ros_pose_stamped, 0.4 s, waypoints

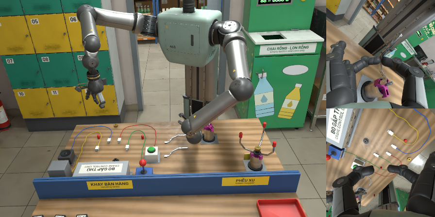R 542 -259 301, 0 1 -100, -41 -91 -1, 26, tips 0 -22 129, 23 100 131, 0 21 131, -23 103 129. L 223 103 155, -88 -45 -15, -43 62 66, 1, tips 0 11 129, 23 -79 145, 0 -8 131, -23 -79 144. Base. Camera 1421 680 996, -73 -46 -51, -51 86 -5
right_pose: {position: {x: 0.5417, y: -0.2594, z: 0.3010}, orientation: {x: -0.978, y: 0.209, z: 0.000, w: 0.003}}
right_gripper: {position: 0.0257}
right_thumb: {thumb_x: 0.0000, thumb_y: -0.0222, thumb_z: 0.1294}
right_index: {index_x: 0.0230, index_y: 0.1004, index_z: 0.1312}
right_middle: {middle_x: 0.0000, middle_y: 0.0212, middle_z: 0.1306}
right_ring: {ring_x: -0.0230, ring_y: 0.1026, ring_z: 0.1292}
left_pose: {position: {x: 0.2233, y: 0.1026, z: 0.1551}, orientation: {x: 0.428, y: -0.625, z: -0.082, w: 0.648}}
left_gripper: {position: 0.0010}
left_thumb: {thumb_x: 0.0000, thumb_y: 0.0108, thumb_z: 0.1292}
left_index: {index_x: 0.0230, index_y: -0.0786, index_z: 0.1448}
left_middle: {middle_x: 0.0000, middle_y: -0.0080, middle_z: 0.1308}
left_ring: {ring_x: -0.0230, ring_y: -0.0790, ring_z: 0.1443}
base: {forward: 0.0000, left: 0.0000, turn_left: 0.000}

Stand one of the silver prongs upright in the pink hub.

right_pose: {position: {x: 0.5417, y: -0.2593, z: 0.3010}, orientation: {x: -0.978, y: 0.209, z: 0.000, w: 0.003}}
right_gripper: {position: 0.0181}
right_thumb: {thumb_x: 0.0000, thumb_y: -0.0191, thumb_z: 0.1289}
right_index: {index_x: 0.0230, index_y: 0.1023, index_z: 0.1294}
right_middle: {middle_x: 0.0000, middle_y: 0.0165, middle_z: 0.1306}
right_ring: {ring_x: -0.0230, ring_y: 0.1026, ring_z: 0.1282}
left_pose: {position: {x: 0.2177, y: 0.1032, z: 0.1484}, orientation: {x: 0.423, y: -0.624, z: -0.096, w: 0.650}}
left_gripper: {position: 0.0000}
left_thumb: {thumb_x: 0.0000, thumb_y: -0.0042, thumb_z: 0.1182}
left_index: {index_x: 0.0230, index_y: -0.0782, index_z: 0.1450}
left_middle: {middle_x: 0.0000, middle_y: 0.0151, middle_z: 0.1128}
left_ring: {ring_x: -0.0230, ring_y: -0.0791, ring_z: 0.1442}
base: {forward: -0.0001, left: -0.0001, turn_left: 0.000}
